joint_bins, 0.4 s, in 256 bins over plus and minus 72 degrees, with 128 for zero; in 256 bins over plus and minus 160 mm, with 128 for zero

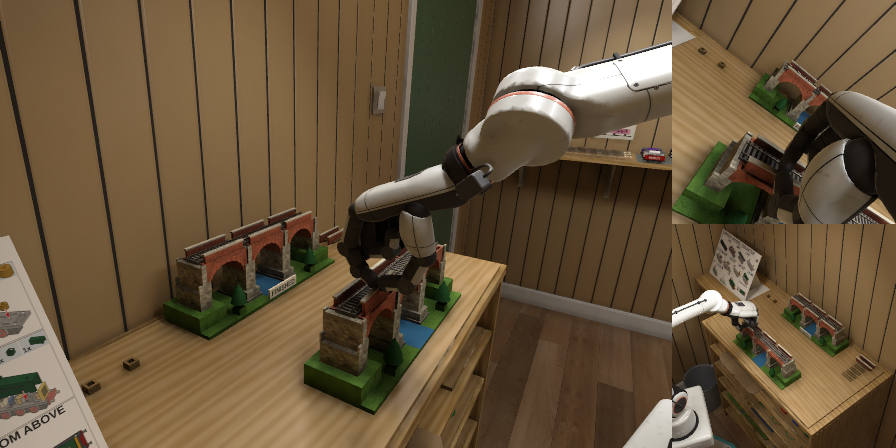R joints -41 -18 126 -41 41 32, 457 279 143, 11 0 -99, 95 31 11, 0, tips 24 56 155, 26 77 157, 9 64 89, -14 61 80, -31 59 72. Torso joints 423. Base. Camera 72 667 417, 74 -59 -32, -62 -79 2

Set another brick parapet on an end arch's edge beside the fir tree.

127 129 129 127 127 130 0 128 128 128 128 128 128 128 128 128 128 128 128 128 128 128 128 128 128 128
